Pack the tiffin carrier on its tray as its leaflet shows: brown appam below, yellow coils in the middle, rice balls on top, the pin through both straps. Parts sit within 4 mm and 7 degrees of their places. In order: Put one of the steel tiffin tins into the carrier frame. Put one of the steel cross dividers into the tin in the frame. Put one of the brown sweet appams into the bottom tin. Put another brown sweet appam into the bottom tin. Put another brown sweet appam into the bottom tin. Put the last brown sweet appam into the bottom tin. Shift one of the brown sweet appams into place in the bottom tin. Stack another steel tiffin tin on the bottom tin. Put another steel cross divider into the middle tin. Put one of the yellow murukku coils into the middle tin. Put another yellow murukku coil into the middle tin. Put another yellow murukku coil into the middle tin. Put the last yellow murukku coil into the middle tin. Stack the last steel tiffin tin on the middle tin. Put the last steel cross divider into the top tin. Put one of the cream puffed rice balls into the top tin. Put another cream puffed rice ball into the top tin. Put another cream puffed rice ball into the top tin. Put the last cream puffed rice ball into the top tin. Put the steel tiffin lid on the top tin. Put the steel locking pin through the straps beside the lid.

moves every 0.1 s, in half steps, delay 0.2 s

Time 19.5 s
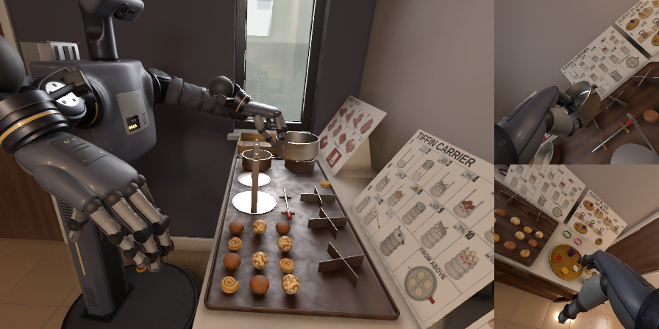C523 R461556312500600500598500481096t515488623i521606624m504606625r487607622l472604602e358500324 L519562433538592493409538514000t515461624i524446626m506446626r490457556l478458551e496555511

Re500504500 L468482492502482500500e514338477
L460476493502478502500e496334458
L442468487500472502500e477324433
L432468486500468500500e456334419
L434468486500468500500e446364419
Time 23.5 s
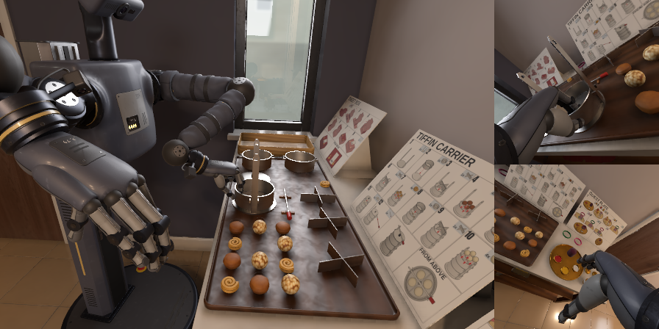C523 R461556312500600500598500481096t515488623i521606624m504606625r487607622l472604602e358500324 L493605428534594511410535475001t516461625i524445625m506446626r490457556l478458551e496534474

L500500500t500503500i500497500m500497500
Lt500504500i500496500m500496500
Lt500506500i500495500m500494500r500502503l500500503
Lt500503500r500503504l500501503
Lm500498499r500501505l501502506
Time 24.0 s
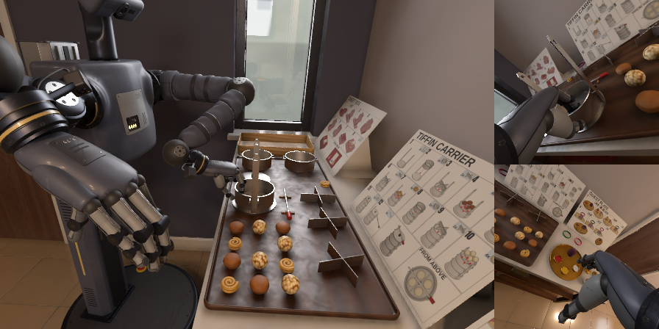C523 R461556312500600500598500481096t515488623i521606624m504606625r487607622l472604602e358500324 L493605428534593511410535475011t515467625i524440625m506440626r490458557l478458552e496534474

Lr500501503l500501503
Lr500500502l500500503
Lr500500502l500500502
Lr500500502
Lr500500502
Lr500500502l501500501
Lr500500502
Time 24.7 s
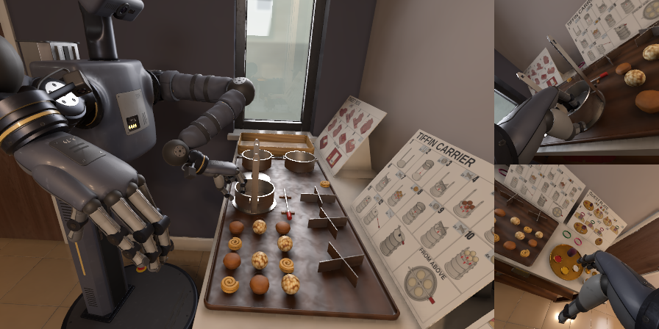C523 R461556312500600500598500481096t515488623i521606624m504606625r487607622l472604602e358500324 L493605428534593511410535475015t515468625i524438625m506438625r490460565l479460559e496534474

hold
Ll500501501
R502500502
R504502501502498500500
R511506502502494500500e505524485
R517510503504492497500e510538476
R525514505506488497500e517546470
R532516510506484497500e524554467
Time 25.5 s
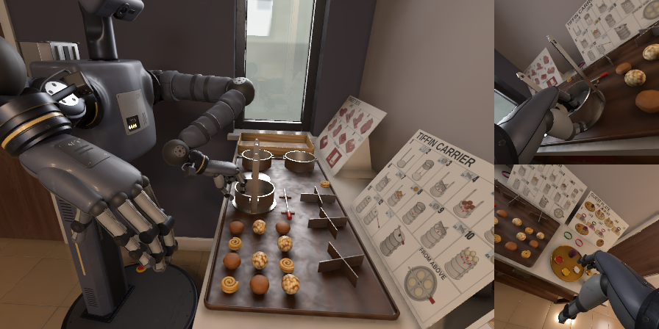C523 R463557313501600502599499485096t515488623i521606624m504606625r487607622l472604602e359504321 L493605428534593511410535475015t515468625i524438625m506438625r490460566l479461560e496534474

R539518515506482497500e534566463
R549518521505478495500e544568463
R556518528503474495500e554572463
R564514537503472495500e567574465
R570510546501470496500e580568471
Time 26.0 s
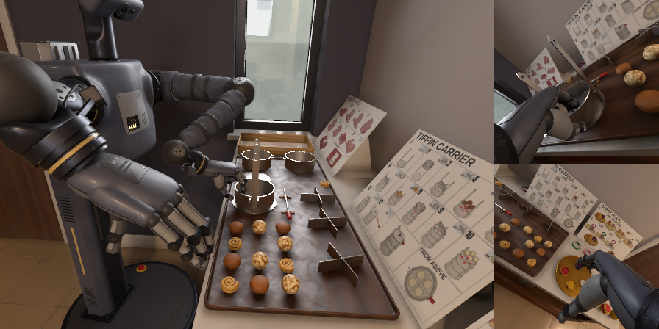C523 R475562318504600507600496504096t515488623i521606624m504606625r487607622l472604602e370521311 L493605428534593511410535475015t515468625i524438625m506438625r490460566l479461560e496534474

R576506555499466496500
R577500563497464494500
R579492571495462495500e606546492
R576486577493462495500e612532501
R573478582491462494500e612518509
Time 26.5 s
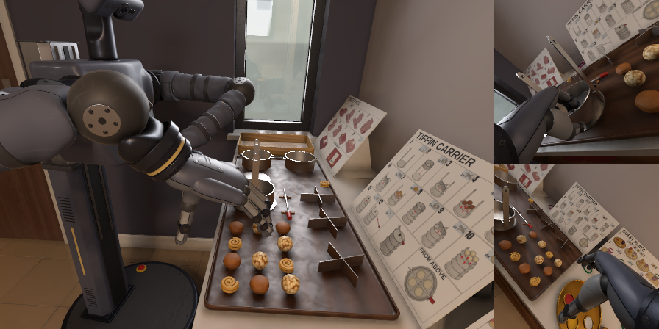C523 R495563333505600508593493535096t515488623i521606624m504606625r487607622l472604602e395538306 L493605428534593511410536475015t515468625i524438625m506438625r490460566l479461560e496534474

R567474583489464494500e607512516
R558470583487466494500e600504522
R550470580485468495500e590496526
R542470573487470494500
R535472567487474494500
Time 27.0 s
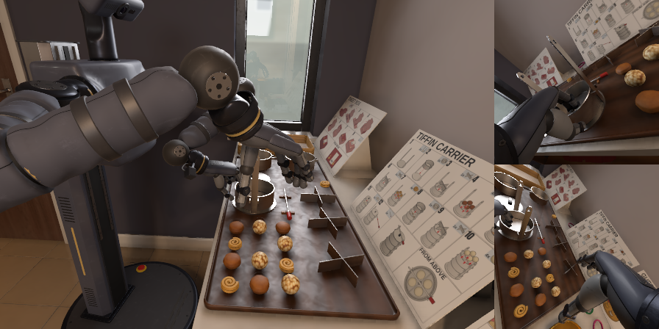C523 R512556354508600498576495564096t515488623i521606624m504606625r487607622l472604602e423540311 L493605428534593511410535475015t515468625i524438625m506438625r490460566l479461560e496534474

R527474556487478494500
R521476545489482496500
R513484534493488497500
R508492521496494499500
R504496509
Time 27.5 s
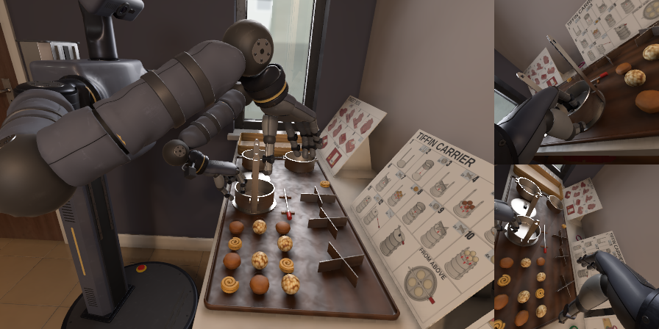C523 R519550368513599490563500578096t515488623i521606624m504606625r487607622l472604602e438537318 L493605428534593511410535475015t515468625i524438625m506438625r490460566l479461560e496534474

R500498502
hold
hold
R500500500500498500500
Rm500497500
Ri498500500m500480498r500487501l500497502
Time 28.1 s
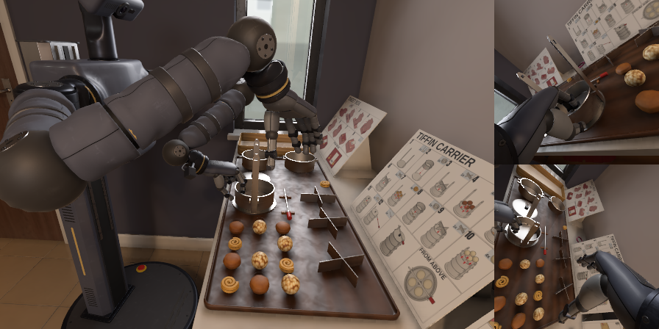C523 R520549369513599489562500579096t515488623i521606624m504606625r487607622l472604602e440537318 L493605428534593511410535475015t515468625i524438625m506438625r490460566l479461560e496534474

Ri496500500m500453483r500460494l502476507
Ri495500500m502445459r502440468l506444494
Rm503463455r503451451l507441464
Ri498500500m502487469r502478455l504465454
Rr501496477l501493469
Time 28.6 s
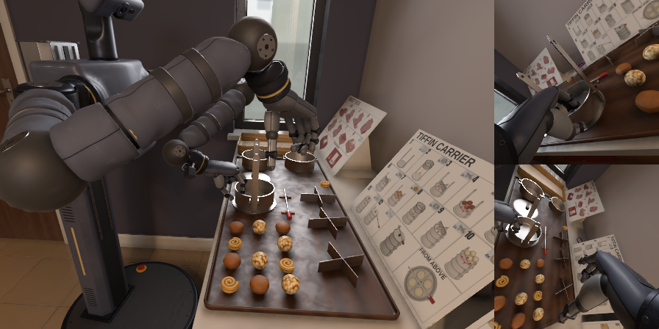C523 R520549369513599489561500579072t515488623i516604624m506546587r489544591l478546594e440537319 L493605428534593511410535475015t515468625i524438625m506438625r490460566l479461560e496534474

Rl500501487
Rt500501500i500498500r500500497l501501495 L500498500
R512516512t500510501i500490501 L500476500e500478502
R530538527t500514501i500487501e519508513 L500444500e498448502
R547560542t500515501i500485501 L500416502e495424507
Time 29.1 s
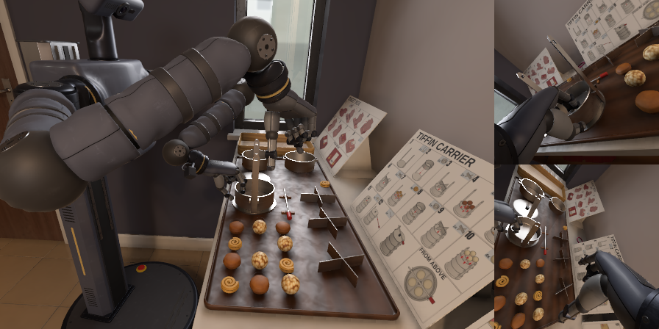C523 R521550370513599489561500579066t515491624i515601625m506544575r490540566l479539560e440537319 L493603428534593511410536475015t515468625i524438625m506438625r490460566l479461560e496532474

R556570548t500513500i500486500 L500398502t500501500i500499500m500499500e493412516
R561576554t500513500i500487500 L505390505500502500500t500503500i500497500m500497500e484392523
R561576554t500513500i500488500 L510390508500504500500i500498500e473378532
R559576554t500511500i500488500 L515392515502508500500e475394552
R559576552t500509500i500488500 L525396522500512500500e482422577
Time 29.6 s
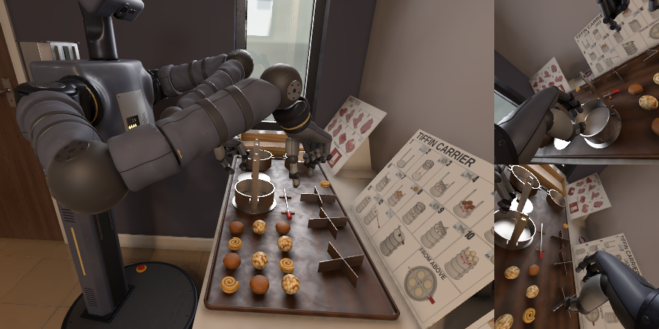C523 R535569382513599489561501579032t515514624i515578625m506544575r490540566l479539560e452544328 L495577429534593510410536476019t515470625i524436625m506436625r490460566l479461560e492507479

R561576554t500509500i500493500 L539408535500520500500e486442607
R563578555t500509500i500495500 L556424548500526500500e487460633
R561578553t500503499i500495499m500500499 L566450559500532500500e486486649
R556576548t499500500i499500500m500499500 L573478563500536498500e485514658
R542568537t500504499i500496499 L574498567500538498500e477538659
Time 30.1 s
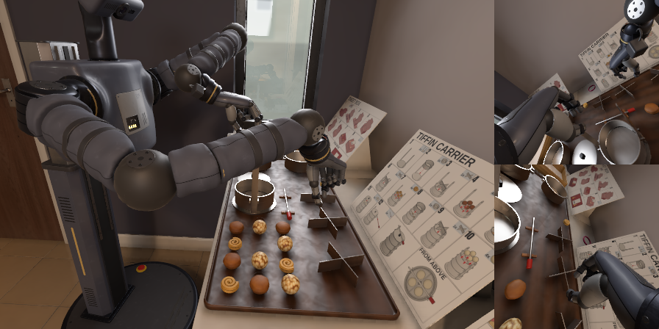C523 R552590396513599489561501579012t515527624i516565625m506544574r490540566l479539560e463551344 L506555439535594503407535495020t515471625i524436625m506435625r490460566l479461560e488493509

R527554523t501517496i502486496m500500498r500501498l500500498 L572506570498538500500e462550656
R514534510t500502500i500500501m500501500r500501500l500500499 L567508573498538500500e449556648
Rt501505499i501495499m500500499r500500499l500500499 L563508574500540498500e438560636
R500500500t500493502i499508502m500500501r500500501l500500501 L561508576500540498500e432560615
Ri499505501 L560510578500538500500e430554595
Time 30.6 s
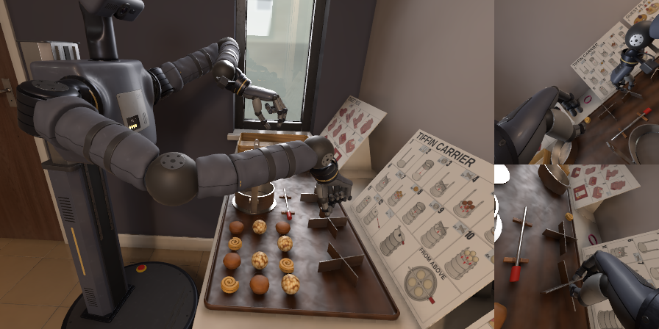C523 R558602402513599489561501579003t515534623i516560625m506544574r490540565l479539559e468556353 L525556457534593490411536528020t515471625i524436625m506435625r490460566l479461560e477505548

L554510579498538500500e433542574
L550510578498538500500e440534558
L543506575500534498500
L535504569500530498500
L530504563500528498500e476532523
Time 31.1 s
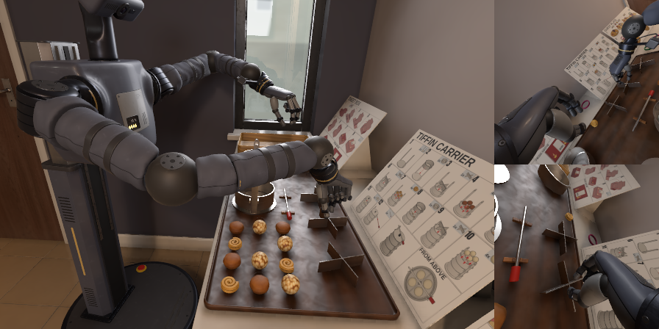C523 R558602402513599489561500579009t515529624i515564625m506544574r490540566l478539560e467556353 L539558477529593479425536556020t515471625i524436625m506435625r490460566l479461560e461516567

L531506565500528498500e487544517
L528508570500530500500e494548511
L526510574500532500500
L526512583500536500500
L527520587500538498500
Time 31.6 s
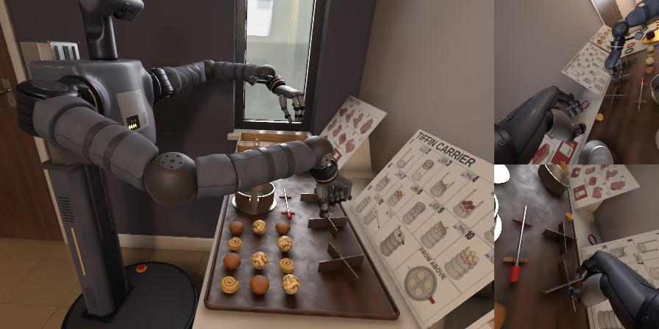C523 R558602402513599489561500579009t515529624i515564625m506544574r490540566l478539560e467556353 L546560496522593471442536573020t515471625i524436625m506435625r490460566l479461560e457526571

L524540585498538498500
L523562577500532498500
L520584561500524498500
L515596544500518500500
L508604529502512500500e526556479
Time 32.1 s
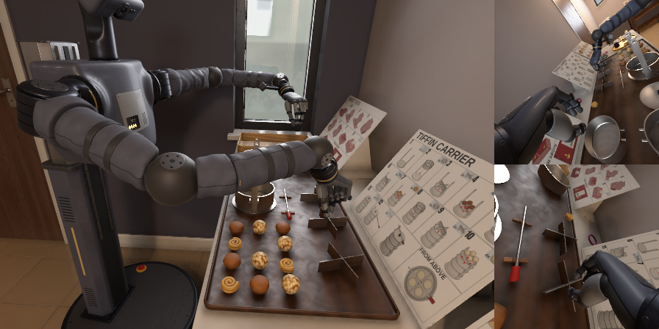C523 R558602402513599489561500579009t515529624i515564625m506544574r490540566l478539560e467556353 L552573517513593464467538586020t515471625i524436625m506435625r490460566l479461560e464533567

L505598515502506500500e517562483
L501580508e510548488
L501552504500502500500e506536489
L500524500e501520494
Le500506498
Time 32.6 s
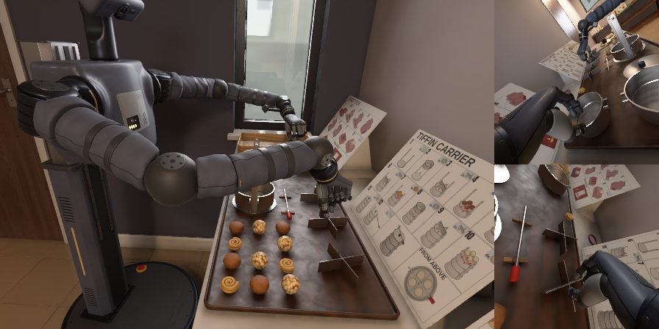C523 R558602402513599489561500579009t515529624i515564625m506544574r490540566l478539560e467556353 L554595521511593464472538588020t515471625i524436625m506435625r490460566l479461560e468546563

hold
hold
R500514500
R500530500
R500534498
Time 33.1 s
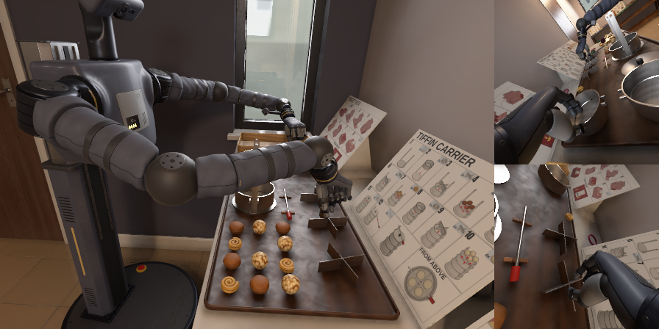C523 R558603402513599489561500579009t515529624i515564625m506544574r490540566l478539560e467556354 L554596521511593464473538588020t515471625i524436625m506435625r490460566l479461560e468547563

R500528498
R500516500
hold
hold
Rt499504500i500496500
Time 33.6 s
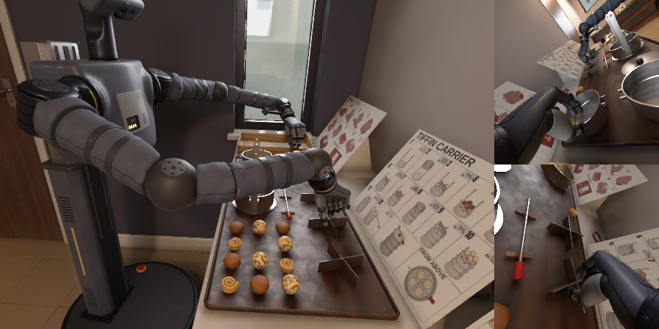C523 R558609402513599489561500579009t515529624i515564625m506544574r490540566l478539560e467559355 L554596521511593464473538588020t515471625i524436625m506435625r490460566l479461560e468547563

Rt499505500i500495500
Rt500505500i501494500
Rt500504500i500494500
Rt500504500i500495500
Rt500502500i500497500
Rt501506498i501493497m500500499l500500499
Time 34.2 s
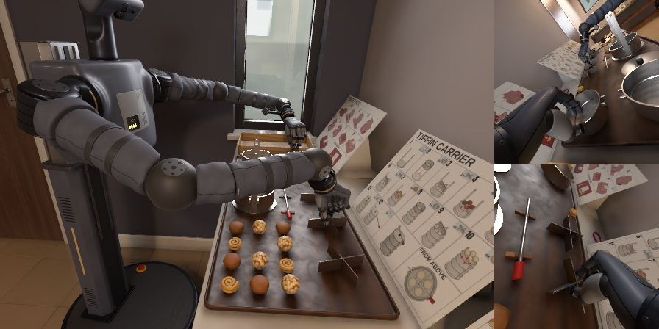C523 R558609402513599489561500579001t515535624i516558626m506544574r490540566l478539560e467559355 L554596521511593464473538588020t515471625i524436625m506435625r490460566l479461560e468547563

Rt501512496i502487495m500500497r500500497l501500497
Rt502517494i503483493
Rt502516494m500500497r500500497l501501497
Rt502517494m500500497r500500497l501500498
Rm500500497l500500498
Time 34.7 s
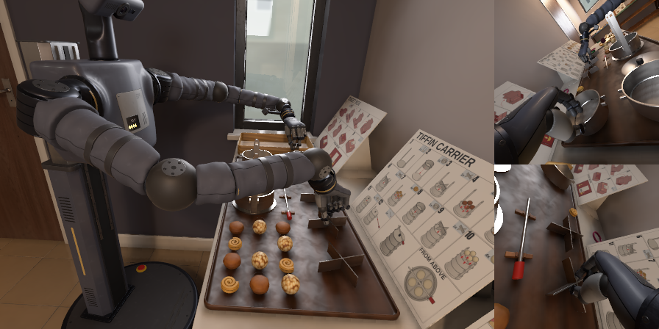C523 R558609402513599489561500579000t515536624i516555625m506544571r490540563l479539557e467559355 L554596521511593464473538588020t515471625i524436625m506435625r490460566l479461560e468547563

Rm500500497r500500497l500500498
R498496500
R498484500m500500497r500501497l500501498
R498466500
R496442511m500500497r500501498l500501498
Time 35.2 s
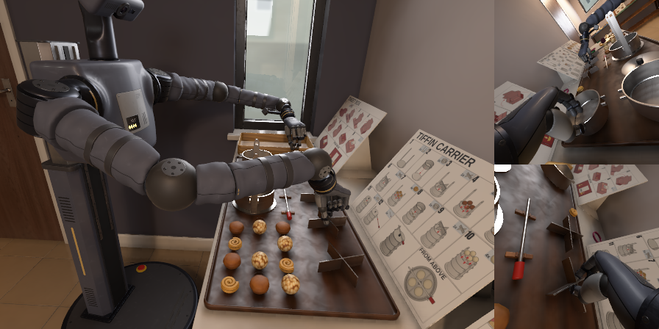C523 R558608402513599489561500579000t515537624i516555625m507544567r490540559l479540554e467559354 L554596521511593464473538588020t515471625i524436625m506435625r490460566l479461560e468547563

R486428525500502500500
R471438552500506500500
R457458575500508500500m500501498r499501499l500501499e504482497
R443478586500508500500e504488501
R435486584500508500500
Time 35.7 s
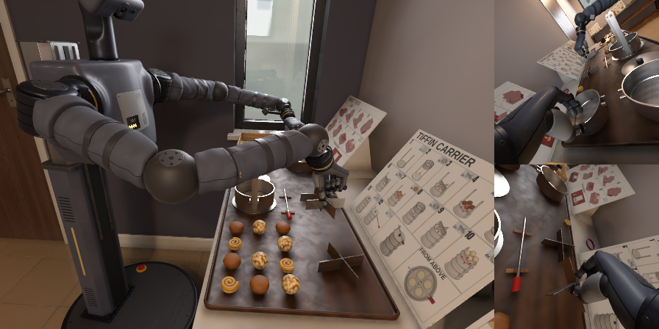C523 R554594410513599489564500577000t515537624i516555625m507544564r490541557l478541551e468553353 L554596521511593464473538588020t515471625i524436625m506435625r490460566l479461560e468547563

R420490572500508500500
R410490560500510502500
R402488543500510502500
R398488530500508502500
R397492516500508500500
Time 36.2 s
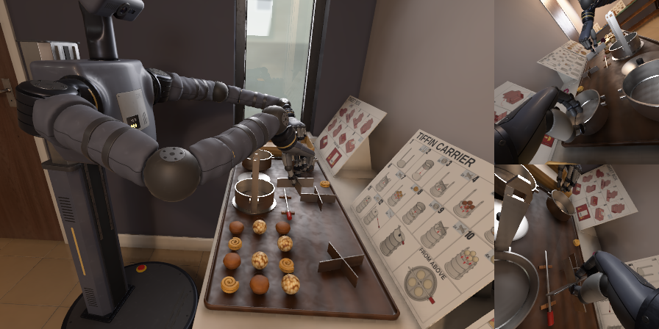C523 R533590430513598488570500572000t515537624i516555625m507545562r490542556l478542551e467553351 L554596521511593464473538588020t515471625i524436625m506435625r490460566l479461560e468547563

R401498505500508500500e483506473
R425510502500506502500e486508480
R453520501e490510490
R478516500
hold
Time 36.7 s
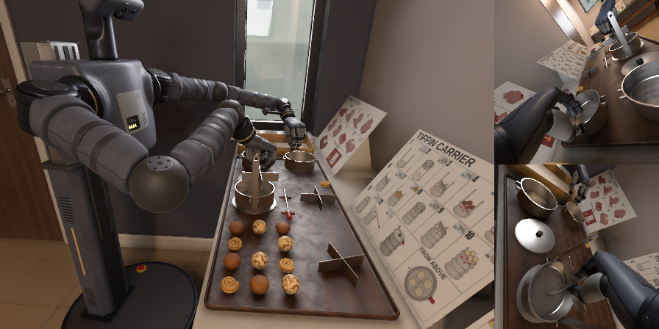C523 R510590433512598487574500567000t515537624i516555625m507545562r490542556l478542551e463556346 L553596521511593464473538588020t515471625i524436625m506435625r490460566l479461560e468547562

hold
hold
hold
R502506500502508498500
R502518500504514497500
R500540500504510497500
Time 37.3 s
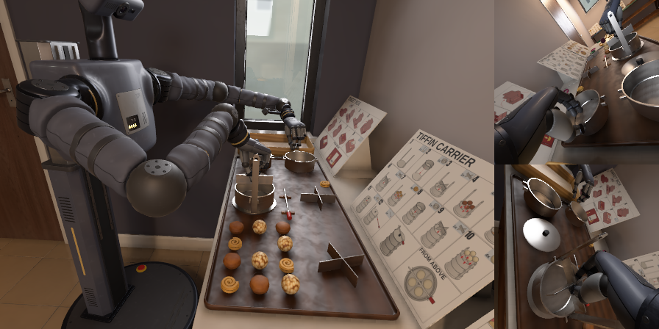C523 R508591433512598487574500567000t515537624i516555625m507545562r490542556l478542551e463557346 L554596521511593464473538588020t515471625i524436625m506435625r490460566l479461560e468547562

R500556500
R500558498
R500544500
R500524500t503517494r500501499
hold
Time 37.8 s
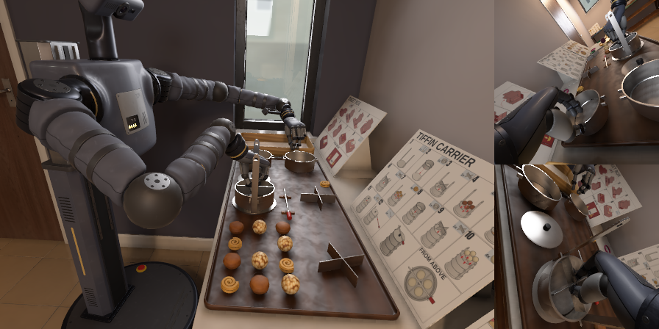C523 R508603432512599488578498562000t515537624i516555625m507545562r490542556l478542551e460564346 L554596521511593464473538588020t515471625i524436625m506435625r490460566l479461560e468547562

hold
hold
hold
R500500500500500502500
R500502500498500502500t502512496i502488496
Rt501504499i501496499
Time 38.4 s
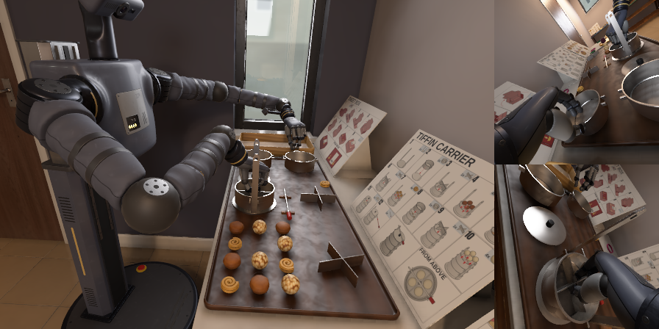C523 R508605433512599488578498562000t515537624i516555625m507545562r490543556l478542551e459565346 L554596521511593464473538588020t515471625i524436625m506435625r490460566l479461560e468547562

Rt500499500i500501500
Rt500498500i500502500
Rt500497500i499503500
Rt500497500i499503500
hold
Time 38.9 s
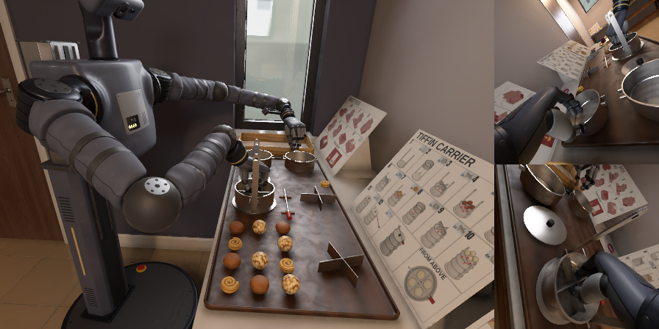C523 R508606433511599488578499562001t515535624i516557626m507545562r490543556l478542551e460565346 L554596521511593464473538588020t515471625i524436625m506435625r490460566l479461560e468547562

Rt500499500i500502500m500499503r500499502l500499502
Ri500502500m500499504r500499503l500499503
Rm500499508r500498507l501498506
Rr500500505l501499503
Rm500500503r500500503l501498503
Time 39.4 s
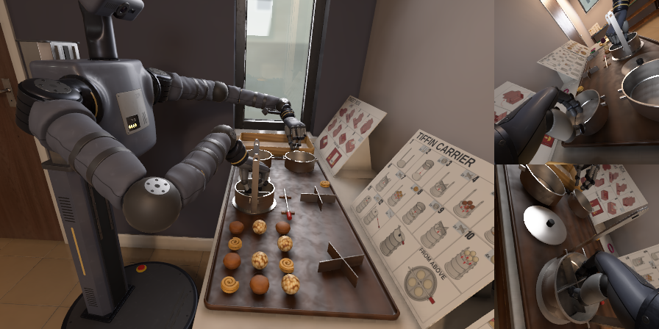C523 R508606433511599488578499562005t515532624i516561626m507544566r490541558l478541553e460565346 L554596521511593464473538588020t515471625i524436625m506435625r490460566l479461560e468547562

Rm499500502r500500502l501499503
Rm499500502r500500502
Rm500500502r500500502
Rm500500502r500500502l500500501
Rm500500502l500500501
R498494500r500499501
R498468500
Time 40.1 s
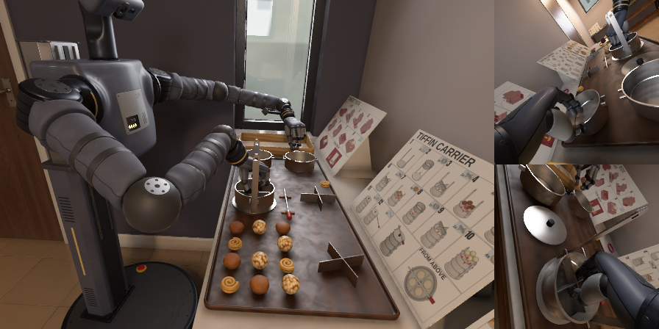C523 R508606433511599488578499562005t515532624i516562626m506543573r490541565l479539559e460565346 L554596521511593464473538588020t515471625i524436625m506435625r490460566l479461560e468547562

R502436500t500496500i499504500e516462497
R507410497502498502500t500488500i499512500
R517402491t500485500i499515500
R545428479505498505500t500488500
R571466466509498506500
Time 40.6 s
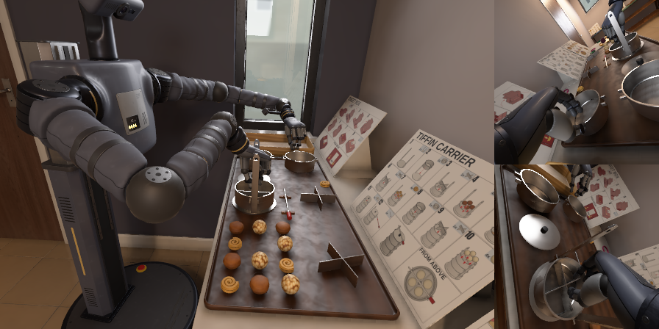C523 R509591432511599489578499563017t515525624i515569626m506543574r490540566l479539560e463555345 L554596521511593464473538588020t515471625i524436625m506435625r490460566l479461560e468547563

R580508448514498510500
R573538435514496510500
R552552419514496510500
R529552409514496510500
R508550405514496508500
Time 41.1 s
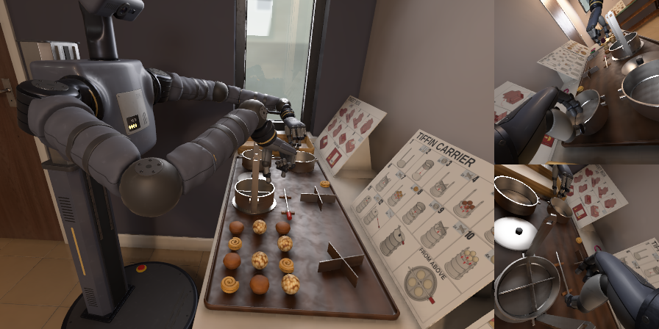C523 R526589420504600498576499565030t515516624i515577626m506543574r490540566l479539560e459557340 L554596521511593464473538588020t515471625i524436625m506435625r490460566l479461560e468547563

R495544407514496508500e448514451
R488534425509498506500
R488524447507498505500
R493512475
R499504492500500500500
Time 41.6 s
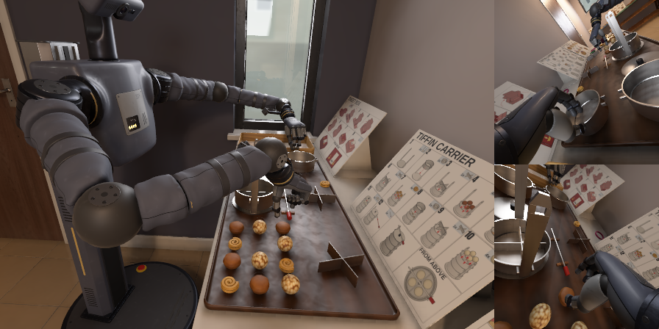C523 R527601398496599509574497567030t515516624i515577626m506543574r490540566l479539560e447561329 L554596521511593464473538589020t515471625i524436625m506435625r490460566l479461560e468547563

hold
hold
hold
R500516500
R500532500
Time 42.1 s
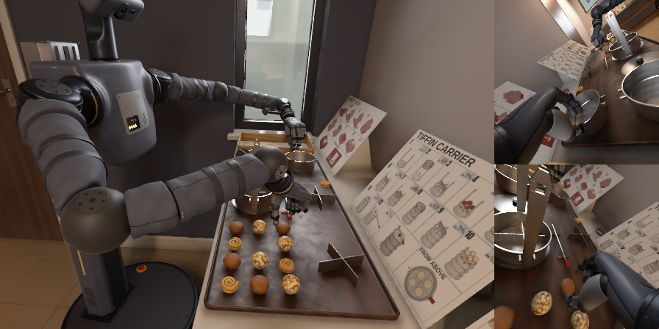C523 R526602396496599510574496567030t515516624i515577626m506543574r490540566l479539560e446561329 L554596521511593464473538588020t515471625i524436625m506435625r490460566l479461560e468547563

R500538500
R502532502
R500518502
R500506500
hold
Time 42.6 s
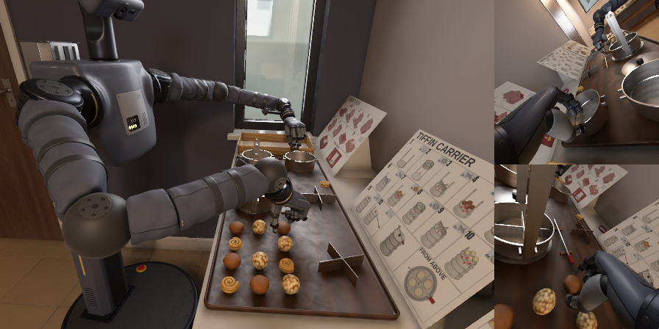C523 R527609396496599510574496567030t515516624i515577626m506543574r490540566l479539560e446564330 L554596521511593464473538588020t515471625i524436625m506435625r490460566l479461560e468547563

Rt500505500i500494500
Rt500506500i500493500
Ri500493500
Rt500504500i500493500
Rt500502500i500495499
Rt501505499i501493498m500500498r500501498l500500498
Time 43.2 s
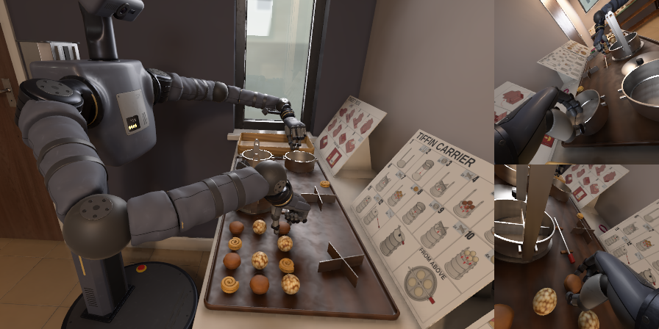C523 R527610396496599510574496567022t515520625i515571626m506543574r490540566l479539560e446564330 L554596521511593464473538588020t515471625i524436625m506435625r490460566l479461560e468547563

Rt501506499m500500497r500500497l501500497
Rt501508499i501493499m500500497r500500497
Rm500500497r500500497l501501497
Rt500508499m500500497r500500497
hold
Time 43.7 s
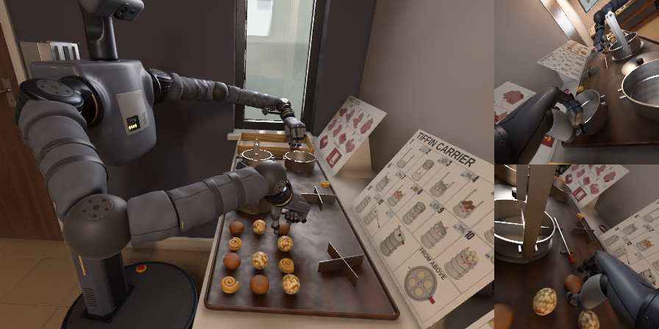C523 R527610396496599510574496567021t515520625i515570626m506543570r490540562l479539556e446564330 L554596521511593464473538588020t515471625i524436625m506435625r490460566l479461560e468547563

R500498500t500507499m500500497r500501498l500501498
R500492500
R498482500
R498470500
R501462508
R505452536
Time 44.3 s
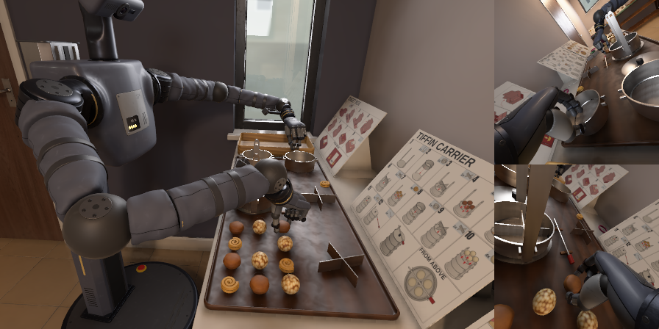C523 R526607396496599510574496567021t515520625i515570626m506543566r490541559l479541553e446563329 L554596521511593464473538588020t515471625i524436625m506435625r490460566l479461560e468547563

R505446568
R503444589
R496450598e549478542
R482452597e544476540
R464450590
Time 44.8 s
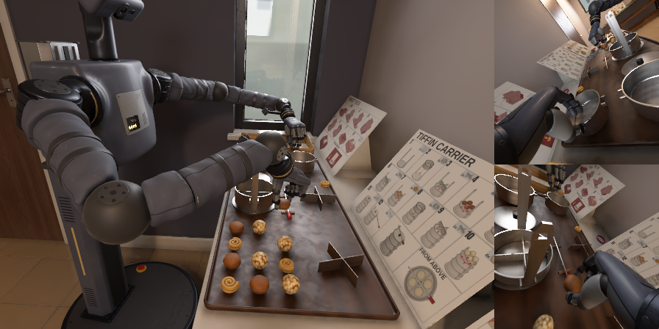C523 R527594411496599510574496567021t515520625i515570626m506543566r490541559l479541553e456558337 L554596521511593464473538588020t515471625i524436625m506435625r490460566l479461560e468547563

R446450578
R430452568
R417472557
R417498544
R436544528
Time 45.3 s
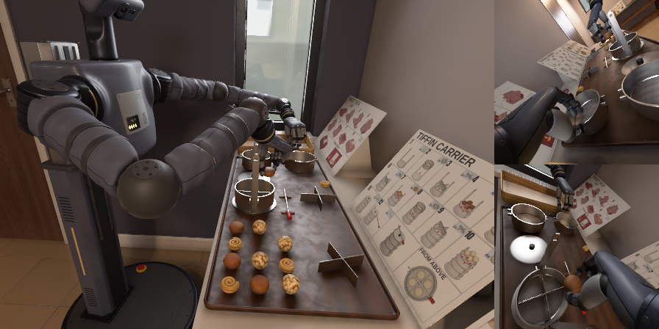C523 R514581433496599510574496567021t515520625i515570626m506543566r490541559l479541553e462554343 L554596521511593464473538588020t515471625i524436625m506435625r490460566l479461560e468547563

R462578515
R485580505e483538497
R496562501 L500500500
R500542500
R500528500
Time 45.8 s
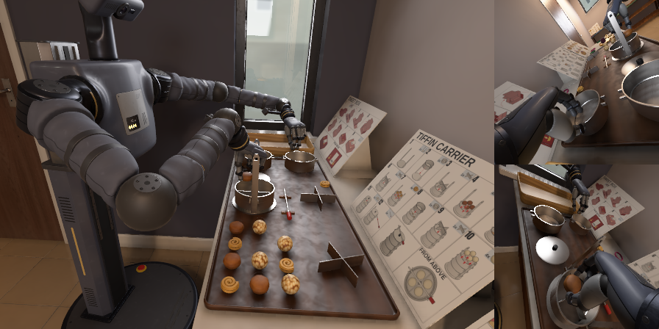C523 R502595438496599510574496567021t515520625i515570626m506543566r490541559l479541553e458563342 L554596521511593464473538588020t515471625i524436625m506435625r490460566l479461560e468547563

hold
R500504498
hold
hold
hold
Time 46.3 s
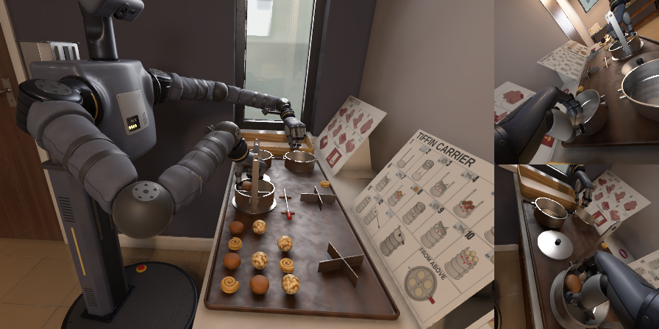C523 R502600438496599510574496567021t515520625i515570626m506543566r490541559l479541553e457565342 L554596521511593464473538588020t515471625i524436625m506435625r490460566l479461560e468547563

Rt501506499i501494499m500501500
R500498502t501505499i501495499m500501501l500500501
Rt500504499m500500502r500500501l500499502
Rt500503500i500497500l500499501
R500500500t500501500i500499500m500500499l500500499
Rt500499500i500501500r500500499
Rt500498500i500502500
Rt500497500i500503500
